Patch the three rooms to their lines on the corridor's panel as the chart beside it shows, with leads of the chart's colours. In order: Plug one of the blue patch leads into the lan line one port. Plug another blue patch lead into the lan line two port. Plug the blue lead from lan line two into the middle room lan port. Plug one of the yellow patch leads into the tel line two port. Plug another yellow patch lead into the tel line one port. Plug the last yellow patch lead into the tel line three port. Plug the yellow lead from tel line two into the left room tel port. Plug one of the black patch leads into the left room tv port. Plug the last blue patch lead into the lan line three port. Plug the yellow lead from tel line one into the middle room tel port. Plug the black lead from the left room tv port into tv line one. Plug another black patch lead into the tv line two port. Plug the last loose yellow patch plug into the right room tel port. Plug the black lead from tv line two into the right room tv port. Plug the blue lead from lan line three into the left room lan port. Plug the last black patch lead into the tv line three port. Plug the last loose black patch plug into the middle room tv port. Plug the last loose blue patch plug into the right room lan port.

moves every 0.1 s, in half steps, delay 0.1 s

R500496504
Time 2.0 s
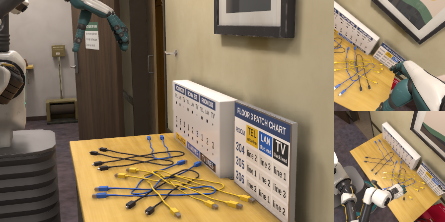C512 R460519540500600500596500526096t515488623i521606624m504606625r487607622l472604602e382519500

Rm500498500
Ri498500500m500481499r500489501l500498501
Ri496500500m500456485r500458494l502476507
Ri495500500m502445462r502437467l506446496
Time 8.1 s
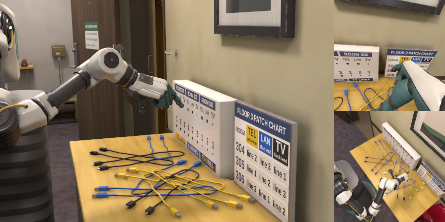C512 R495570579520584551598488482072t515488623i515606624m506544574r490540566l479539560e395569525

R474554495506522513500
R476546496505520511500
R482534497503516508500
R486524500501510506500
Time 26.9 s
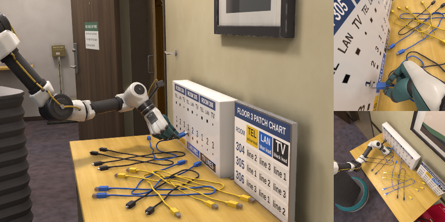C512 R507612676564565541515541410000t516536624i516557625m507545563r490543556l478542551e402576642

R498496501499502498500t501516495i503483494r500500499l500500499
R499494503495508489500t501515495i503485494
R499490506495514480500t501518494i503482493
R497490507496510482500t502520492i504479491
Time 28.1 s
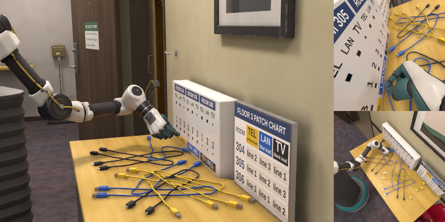C512 R507611677573560534513536408000t510544622i517548623m507545563r490543555l478542551e400576645

Rt505499503
R499496498503494498500t506502500i500499499m500500509
R502496496511484495500t506516494i503484493m500500499r500501500l500501500
R504496495516480495500t504510497i501491497r500500497l501501497
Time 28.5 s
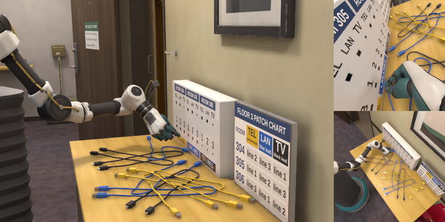C512 R508611677572559537516538409000t512542624i517551625m506544574r490540566l478539559e400576644

R501494497t504505499i501496499m500500497r500500497
Rt504503499i501497499m500500497r500500497l501501498
R497496502502500499500i501497499m500500497r500500497l500500498
Rr500501498l500500498
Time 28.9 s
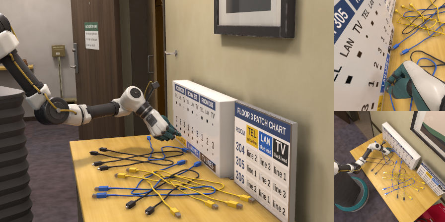C512 R508610677570555546523543413000t512542624i517551625m506544570r490540562l479540556e399578639

Rl500500499
hold
R502492499508494497500i501497499
R508488497518486496500i501498499
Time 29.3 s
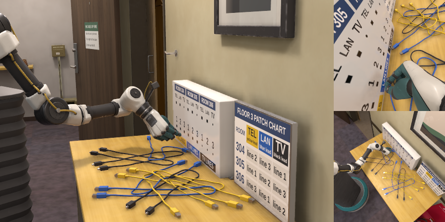C512 R508610677570554546523544413000t512542624i517551625m506543568r490541560l479540554e399579639

R512484497527480495500
R513480499529478494500t503503498
R510484501523482495500
R506490501512490497500t502503499
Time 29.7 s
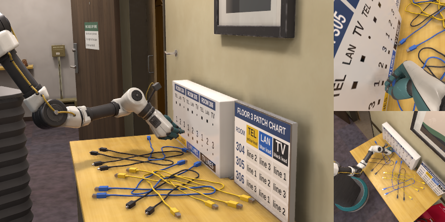C512 R511607677565542564536557426000t512542623i518552625m506543568r490541560l479540554e399580630

R505494504
R505496504t502503499
R502502503
R494512499
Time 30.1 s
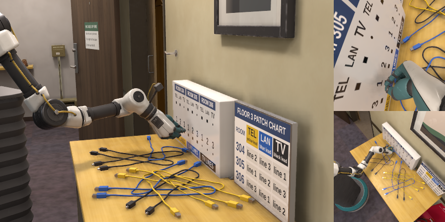C512 R512607678563539567539559429000t512541623i518552625m506543568r490541560l479540554e400579628

R489520497500502500500
R490522499500504500500
R498516504500506500500
R503510505500506500500
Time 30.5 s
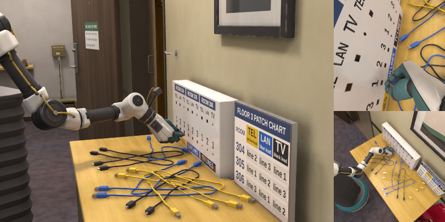C512 R511612678564539566537559429000t512541623i518551625m506543568r490541560l479540554e399580628

R505502504
R502498503500504500500
hold
hold
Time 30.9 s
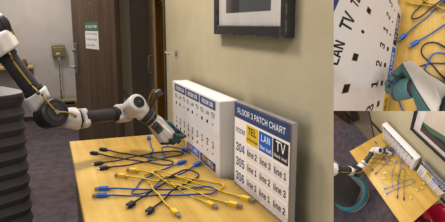C512 R513613678566539564535560428000t512541623i518551625m506543568r490541560l479540554e400579631

R494494499
R481488495t502500500i500501500m500500501r500500501l500500501
R467482492t502493500i499507501m500500503r500500502l500500502
R461476491499492506500t502486500i499514501m500500505r500498503l500500503
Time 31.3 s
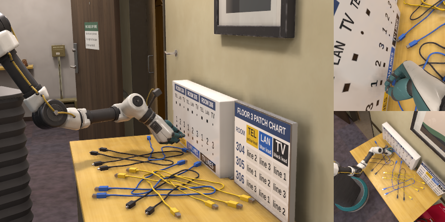C512 R510612678566539564534560427000t513541623i518552625m506543569r490541561l478540555e399580630

R463476493498484513500t501486501i498514501m500500505r500498503
R471478495494476518500t500491501i498509500r500500502l500500502
R476482496492472521500t500497501i499504500r500500502
R483482499492470521500i499501499
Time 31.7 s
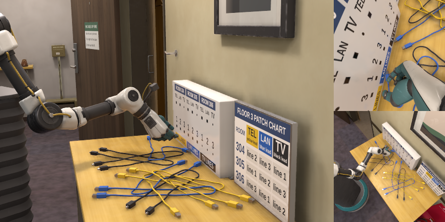C512 R503608677554547570537561430013t514527624i516567626m506543574r490540564l478540558e397581623

R487484501490470522500i499500500r500500502l501499501
R489484502489470521500t500501500i499500500r500501501
R490486504487470520500
R490488504485468518500
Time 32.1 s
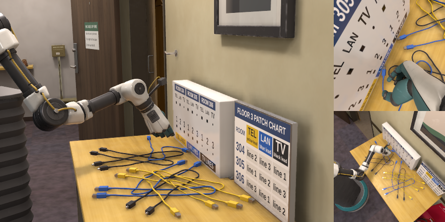C512 R500606677531558575542562434013t514527624i515567626m506543574r490540566l479539559e403578619

R493488504485468518500
R495490503484470517500
R498490504482470516500t501501500
R497492507481470514500
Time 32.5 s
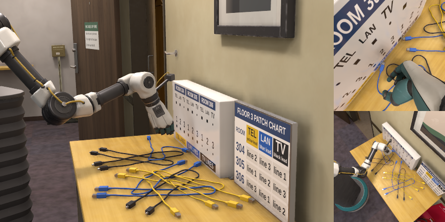C512 R498605677507568573549561438013t514527624i515567626m506543574r490540566l479539559e410573621

R498492508480470513500
R498494508480470510500
R498492508479470508500
R497492507479468508500
